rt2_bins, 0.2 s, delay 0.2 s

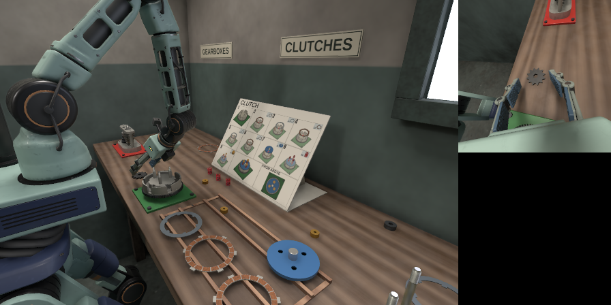R 269 223 52, -28 67 -68, 93 38 -1, 73. Base. Camera 64 -641 417, 52 78 -35, 83 -56 0

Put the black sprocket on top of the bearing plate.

0 125 135 123 128 128 128 120 128 128 128
